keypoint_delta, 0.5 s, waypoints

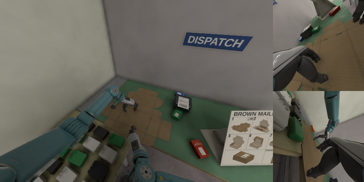R 4 549 222, 21 82 54, -44 -42 80, 80, tips 15 0 124, 21 94 125, 4 94 125. L -49 571 434, 0 100 0, -98 0 -20, 56, tips 15 -11 125, 21 -82 126, 4 -82 125. Base. Camera 601, 0 66 76, 100 0 0

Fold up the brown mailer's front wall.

R499501501502502495497498502t500499500i500500500m500500500 L500502500497500499505500501t500500500i500500500m500500500 B499500500
